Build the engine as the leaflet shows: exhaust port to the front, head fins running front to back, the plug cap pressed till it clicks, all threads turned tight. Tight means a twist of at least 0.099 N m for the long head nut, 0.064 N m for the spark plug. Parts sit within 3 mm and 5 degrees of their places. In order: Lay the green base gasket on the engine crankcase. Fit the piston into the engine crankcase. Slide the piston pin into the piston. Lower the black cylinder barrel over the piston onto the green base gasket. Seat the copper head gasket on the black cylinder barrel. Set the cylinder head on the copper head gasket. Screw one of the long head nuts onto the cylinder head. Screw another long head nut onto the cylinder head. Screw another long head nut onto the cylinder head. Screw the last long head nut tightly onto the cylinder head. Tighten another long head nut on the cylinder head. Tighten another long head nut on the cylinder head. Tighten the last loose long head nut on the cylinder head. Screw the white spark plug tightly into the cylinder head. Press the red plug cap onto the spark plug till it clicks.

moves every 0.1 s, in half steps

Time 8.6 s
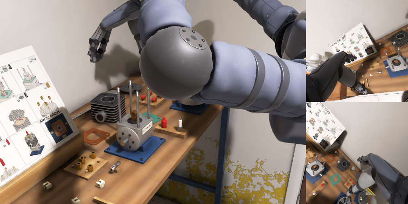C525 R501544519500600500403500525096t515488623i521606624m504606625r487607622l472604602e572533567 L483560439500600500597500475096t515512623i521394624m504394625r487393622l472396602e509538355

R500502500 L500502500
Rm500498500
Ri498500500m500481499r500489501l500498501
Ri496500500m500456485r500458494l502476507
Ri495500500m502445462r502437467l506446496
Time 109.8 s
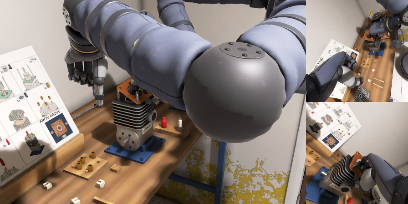C525 R493603475473586543421454541007t517532606i518564608m506543574r490540566l478539559e512530508 L472573413500600501529501404025t515481625i515426626m506457574r490460566l478461560e521535325

Rt501503501
Rt501503501
hold
Rt500502500
Rt500500499i500497499r500500499
Rt501502498i501495498m500500498r500500498l501501498
Rt501505497i501493497m500500497r500500497
Rm500500497r500500497l501500497
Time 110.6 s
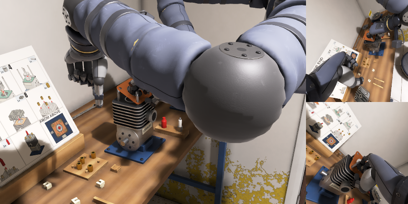C525 R493604475473586543421454542005t517533605i518563607m506543572r490540564l479540558e512530508 L471573413500600500529500404025t515481625i515426626m506457574r490460566l478461560e521535325

Rt501507498m500500497r500500497l500500498
Rt501506498m500500497r500500497l500500498
Ri501494498m500500497r500500497l500500498
Rm500500497r500500497l500501498
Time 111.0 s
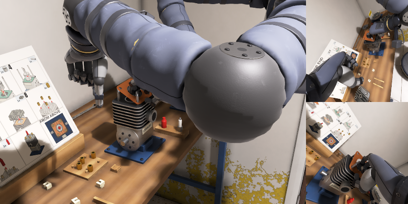C525 R493604475473586543421454542005t517533606i518563607m506543568r490540561l479540555e512530508 L472573413500600501529501404025t515481625i515426626m506457574r490460566l478461560e521535325

hold
Rm500500497r500501497l500501498
hold
hold
Rm500501498r499501499l500501498
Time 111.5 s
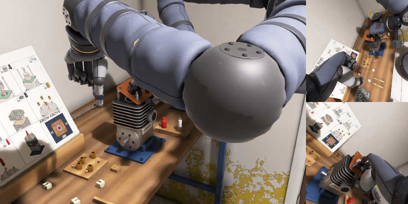C525 R493603475473586543421454542005t517533606i518562607m506544563r490541557l478541551e512530508 L472573413500600500529500404025t515481625i515426626m506457574r490460566l478461560e521535325

hold
hold
Rm500501499r500502499
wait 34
R498504501
R499502502499500498500
R499498502495500495500e502500523
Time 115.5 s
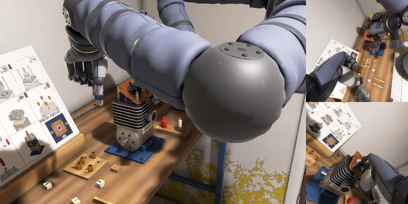C525 R493603475474586543421455542006t517533606i518562607m506545562r490543556l478542551e512530509 L471573413500600500529500404025t515481625i515426626m506457574r490460566l478461560e521535325

R500494500494498490500i501496498
R500492500492498490500t500504498i500498499
R500490500492500490500t500503498i500499499m500499502r500500501l500500501e504472518
R500492500493500488500r500499502l501499502e504472516
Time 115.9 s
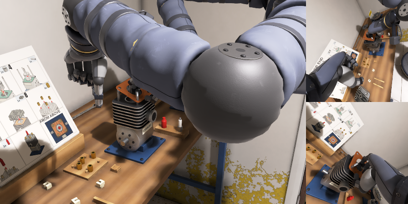C525 R493602475480590538418463544006t517533606i518562607m506545563r490543556l478542551e513528514 L471573413500600500529500404025t515481625i515426626m506457574r490460566l478461560e521535325

R500492500495500488500m500499503
R499494502495500488500t500503499i500497500
R499494502493500488500
R499494502493500488500
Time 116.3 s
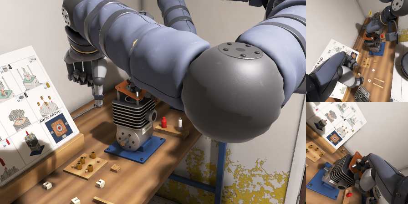C525 R493600475488593534415473545005t517534606i518562608m506544565r490542558l479541552e514526518 L471573413500600500529500404025t515481625i515426626m506457574r490460566l478461560e521535325

R500494500493500488500
R500494500495500488500i501497498r500500501l500500501
R498494499494500490500t500502499i500497498
R498496501494500490500t500502500i500497499m500501499r500500499l500500499
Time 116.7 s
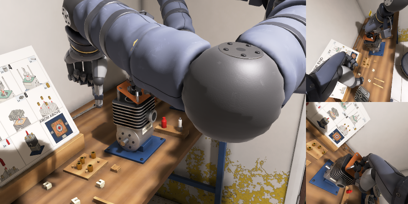C525 R493598475496595530413482546000t518536605i518559606m506544566r490542559l478541553e515524522 L471573413500600500529500404025t515481625i515426626m506457574r490460566l478461560e521535325

R499496502494498490500t500501502i500497502m500500509r500498507l500498506
R499498502496500493500t500501502i500497502
R500498500497500495500t500502501i500496501
Ri501495499m500500502
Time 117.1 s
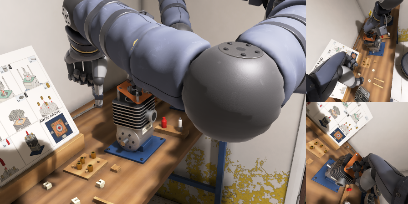C525 R493597475502596527412489546000t518538606i519555608m506544574r490540565l478539559e515524525 L471573413500600500529500404025t515481625i515426626m506457574r490460566l478461560e521535325

Rt500504500i501495499
Rt500504500
Rt500501500i500501500
R500498500t500490500i498511500
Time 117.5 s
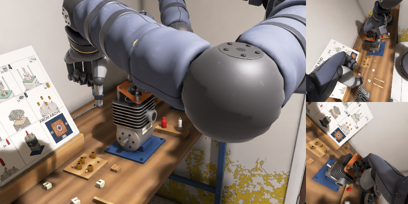C525 R493597475502596527412489546000t518540607i519553608m506543574r490540566l478539559e515523525 L471573413500600500529500404025t515481625i515426626m506457574r490460566l478461560e521535325

R500494500t499482499i498518499
R500486500t498477503i496523502
R500476500t497481510i497526514
R500470500500494500500t498479516i498523517
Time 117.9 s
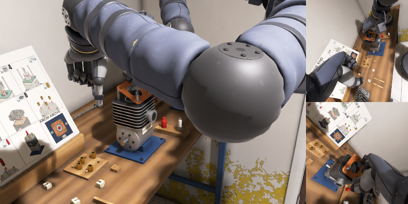C525 R493594475502596527412489546028t516518611i515579614m506543574r490540566l478539559e516522525 L471573413500600500529500404025t515481625i515426626m506457574r490460566l478461560e521535325

R501472502501486498500t500473513i500523511
R501478502501476498500t503477506
R499486502501466498500t500487501i500509500
R499494502501458496500
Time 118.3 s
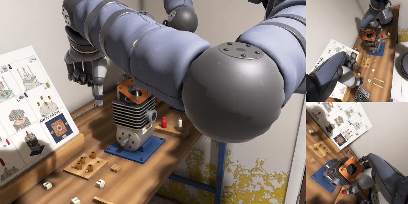C525 R493588475498596527405490530068t517490624i515603625m506543574r490540566l478539559e518517530 L471573413500600501529500404025t515481625i515426626m506457574r490460566l478461560e521535325

R499498502503452497500e522470541
R499498502503450497500
R499498502503450497500
R499500502503450497500
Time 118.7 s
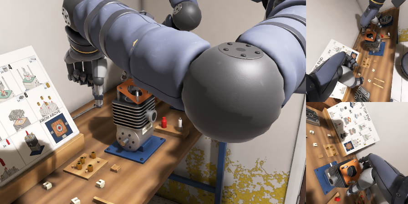C525 R492587475491596528400493494068t515490624i515603625m506543574r490540566l478539559e523513539 L471573413500600501529500404025t515481625i515426626m506457574r490460566l478461560e521535325

R499500502503450497500
R499500502503450497500e533482546
R499500502505450497500
R499500504504450499500
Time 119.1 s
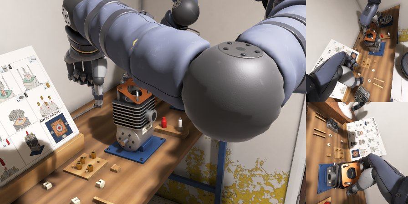C525 R492587476483595526410496457068t515490624i515603625m506543574r490540566l478539559e529511548 L471573413500600501529500404025t515481625i515426626m506457574r490460566l478461560e521535325

R499500504502450499500
R501500504504450499500e536484536
R499500504504450499500
R499500502504454501500
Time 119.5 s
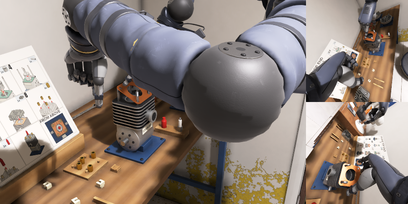C525 R492587476475594521432498427068t515490624i515603625m506543574r490540566l478539559e536509556 L471573413500600500529500404025t515481625i515426626m506457574r490460566l478461560e521535325

R499500502502460501500e524472511
R499500502502468499500
R499500502502480501500
R500502500502490501500
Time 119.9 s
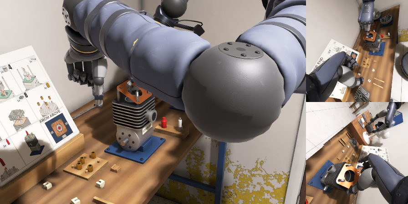C525 R491586476470594516451500413068t515490624i515603625m506543574r490540566l478539559e540505557 L471573413500600500529500404025t515481625i515426626m506457574r490460566l478461560e521535325

R500502500500496500500
R500502500
hold
hold
hold
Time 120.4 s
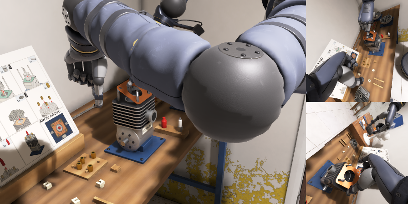C525 R491586476470594516453500412068t515490624i515603625m506543574r490540566l478539559e540504558 L471573413500600500529500404025t515481625i515426626m506457574r490460566l478461560e521535325

hold
Ri502502500m500500506
Rt500499500i505502500m499506525
Rt500498500i507503500m499531545
Ri507502500m501557542
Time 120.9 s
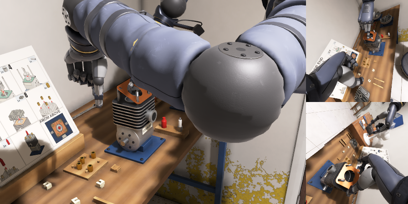C525 R491586476470594516453500412078t515489623i521605624m506559613r490540566l478539559e540504558 L471573413500600500529500404025t515481625i515426626m506457574r490460566l478461560e521535325

Ri502501500m503556524
Ri502501500m500530505
Rm500512499
Ri501500500
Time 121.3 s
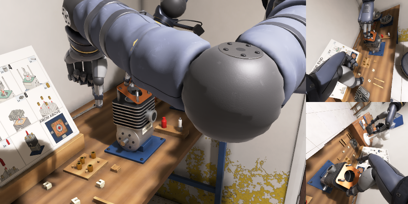C525 R491586476470594516453500412096t515488623i524606624m507604625r490540566l478539559e540504558 L471573413500600500529500404025t515481625i515426626m506457574r490460566l478461560e521535325

hold
R500504500t500502501i500498501m500499500
R498508501
R495512503
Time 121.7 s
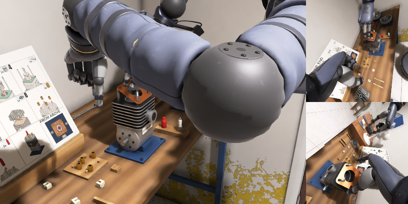C525 R491587477470594516453500412096t515489624i524603625m507604625r490540566l478539559e540505558 L471573413500600500529500404025t515481625i515426626m506457574r490460566l478461560e521535325

R490520506
R488526507
R490530506
R493530504
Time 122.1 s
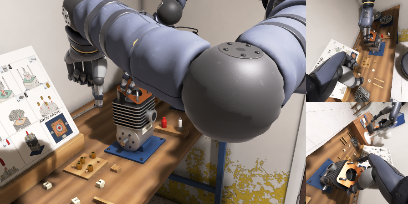C525 R488592478470594516453500412096t515490624i524603625m507604625r490540566l478539559e538509558 L471573413500600500529500404025t515481625i515426626m506457574r490460566l478461560e521535325

R498528501
R500526500
R500524500
R499520502
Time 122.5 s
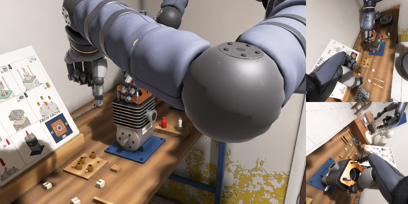C525 R488597478470594516453500412096t515490624i524603625m507604625r490540566l478539559e537514558 L471573413500600500529500404025t515481625i515426626m506457574r490460566l478461560e521535325

R500514500
R500510500
hold
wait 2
Rt500505501i500497500m500495500
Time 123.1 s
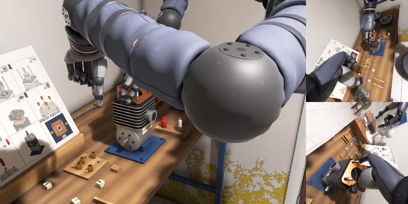C525 R488598478470594516453500412096t515490624i524603625m507604625r490540566l478539559e536515559 L471573413500600500529500404025t515481625i515426626m506457574r490460566l478461560e521535325

Ri500497500
Rt500505500i500498500m500495500
Rt500504500i500504499m500495500
Rt500504500i500507498m500495500
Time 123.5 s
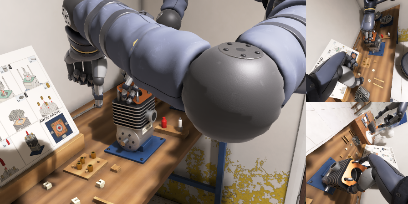C525 R488598478470594516453500412087t515496624i523597627m507598625r490540566l478539559e536515559 L471573413500600500529500404025t515481625i515426626m506457574r490460566l478461560e521535325

Rt500499500m500495500
Rm500495500
Rt500501500m500499500
Rt500508501i500498501m500497500
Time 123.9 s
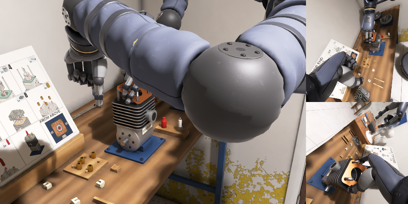C525 R488598478470594516453500412088t515495624i523603625m506594625r490540566l478539559e536515559 L471573413500600500529500404025t515481625i515426626m506457574r490460566l478461560e521535325

Rt500515502i500494502m500495500r500500497l501501498
Rt500518501i500493502m500492500l501501497
Rt500515501r500500497
Ri500496501m500490500r500500497l501500498
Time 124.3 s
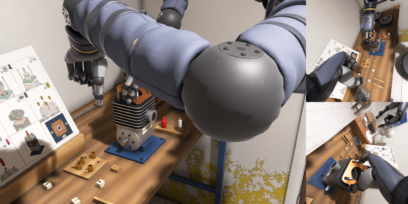C525 R488598478470594516453500412081t515500625i524599626m506594625r490540563l479540556e536515559 L471573413500600500529500404025t515481625i515426626m506457574r490460566l478461560e521535325

Rr500500497l500500498
R501502498500500500500l500500498
Rt500514501m500492500r500500497l500500498
hold
Rm500492499r500501498l500501498
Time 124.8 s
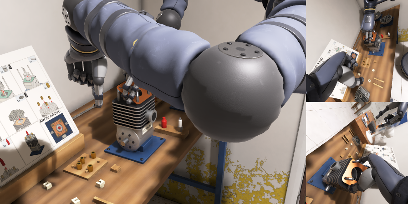C525 R488598478470594516453500412080t515500625i524598627m506592626r490540559l479540553e536515558 L471573413500600500529500404025t515481625i515426626m506457574r490460566l478461560e521535325

R501500498499500498500
R500498500498500493500
R498498501496500491500r500501499l500501499
R498496501497500489500
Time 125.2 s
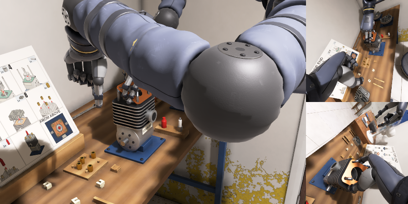C525 R488598478474595515453501412080t515500625i524598627m506592625r490541557l478541552e536513557 L471573413500600500529500404025t515481625i515426626m506457574r490460566l478461560e521535325

R498492501495500488500
R498492501493500488500r499501499e505468491
R498490501493500488500e505476495
R498490501493500488500e505478495
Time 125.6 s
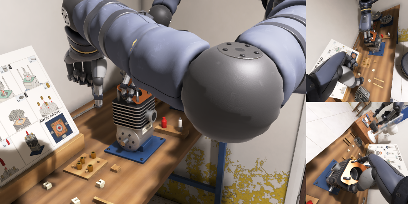C525 R488597478484598511453502412080t516500625i524598627m507593626r490542556l478542551e536508555 L471573413500600500529500404025t515481625i515426626m506457574r490460566l478461560e521535325

R498490501491500487500e507482498
R498490499490500489500e507492504
R498490499492500490500e507508512
R499492502493500488500e508516517
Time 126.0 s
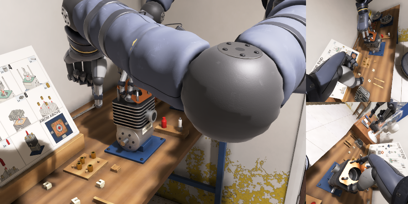C525 R487595478493600506453502412073t517505626i524596627m506590625r490542556l478542551e536507556 L471573413500600501529500404025t515481625i515426626m506457574r490460566l478461560e521535325

R501498504493500488500t499511499i500498500r500501499e508520517
R499498502492500490500i500498500m500493499
R502496501494500492500
Rt500512499i500496500m500490499
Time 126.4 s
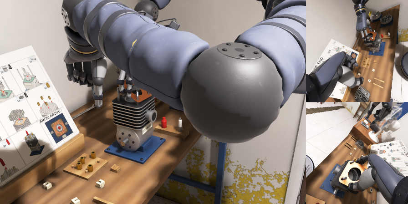C525 R487595479501600501453502412071t516507625i524595627m506591625r490543556l478542551e537512558 L471573413500600500529500404025t515481625i515426626m506457574r490460566l478461560e521535325

Rt500513499i500495500
hold
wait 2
Rt500507500i500498500m500495500
Rt500501500i500499500m500499500
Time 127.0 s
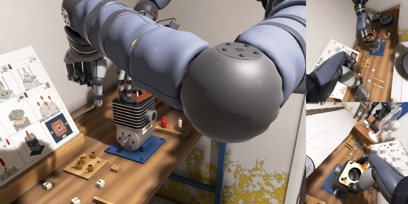C525 R487595479501600501453501412071t516507625i524595626m506591625r490543556l478542551e537512559 L471573413500600500529500404025t515481625i515426626m506457574r490460566l478461560e521535325

Rt500498500i500501500m500501500
Rt500497500i500501501m500502500
R502500501t500495500i500504500m500503500
Rt500489500i500506499m500508500r500499502l500500501
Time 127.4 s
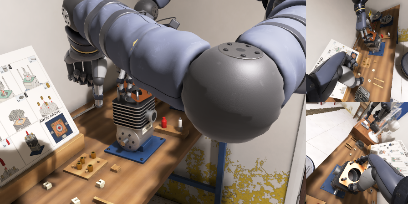C525 R487594478501600501453501412077t516504625i524597627m506594626r490543556l478542551e537512559 L471573413500600500529500404025t515481625i515426626m506457574r490460566l478461560e521535325

Rt500485498i500507498m501514499r500499504
Ri500506498m501511499l501498505
Rm500505500r500499506l501499503
Ri500503499r500500504l501497504
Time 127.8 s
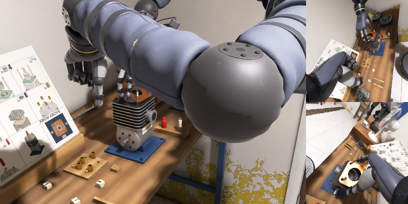C525 R487594479501600501453501412096t515490623i524602626m506607625r490541561l478540555e537512559 L471573413500600500529500404025t515481625i515426626m506457574r490460566l478461560e521535325

Rt500499500m500499500r500501503l501498503
Rr500500502
Rl500500502
Rr500499501
Rr500499501
Rr500499501l500501501
Rr500499501
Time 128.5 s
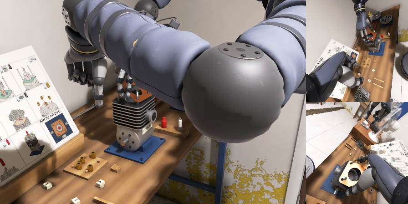C525 R487594479501600501453501412096t515489623i524604625m506606625r490540565l478539559e537512559 L471573413500600500529500404025t515481625i515426626m506457574r490460566l478461560e521535325

Rr500500501
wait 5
R500504500
R502506499501500502500
R504506499504502507500
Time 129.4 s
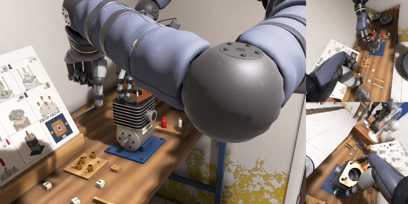C525 R487595478500600502453501412096t515489623i524604625m506606625r490540566l478539560e537512558 L471573413500600500529500404025t515481625i515426626m506457574r490460566l478461560e521535325

R507504498507502514500e504472493
R510502494507504519500e506484500
R514504493509504521500e506502508
R514502493510504525500e507524519
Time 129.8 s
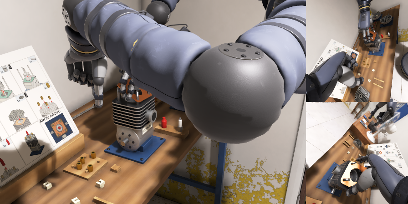C525 R489595478486599508451500413096t515489623i524604625m506606625r490540566l478539560e538509558 L471573413500600501529501404025t515481625i515426626m506457574r490460566l478461560e521535325

R514502495512504526500
R512502495512504526500
R510502494512504526500
R510502492512504526500
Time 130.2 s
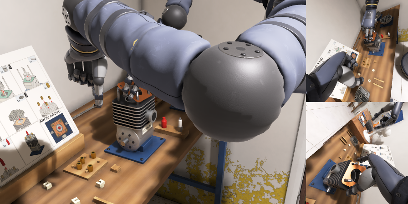C525 R491595477468593517448497415096t515489623i524604625m506606625r490540566l478539560e538518561 L471573413500600500529500404025t515481625i515426626m506457574r490460566l478461560e521535325

R512502493512504526500
R512502493511504522500
R507504496508502517500
R505504497505500512500
